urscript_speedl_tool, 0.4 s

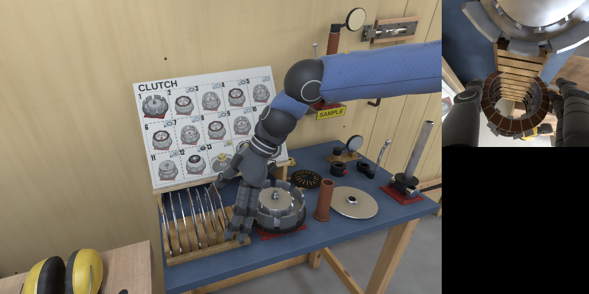R -21 446 470, -51 85 -10, 34 10 -93, 140, tips 0 -78 184, 15 91 178, -15 79 182. Base. Camera 535, -3 50 87, 100 6 0

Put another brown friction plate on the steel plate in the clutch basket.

speedl(in_tool([-0.015, 0.002, -0.030, 0.01, -0.09, 0.00]), a=5)
rq_move(46)
set_thumb([0.000, 0.000, 0.000])
set_index([0.000, 0.000, 0.000])
set_middle([0.000, 0.000, 0.000])
set_base([0.000, 0.000, 0.000])
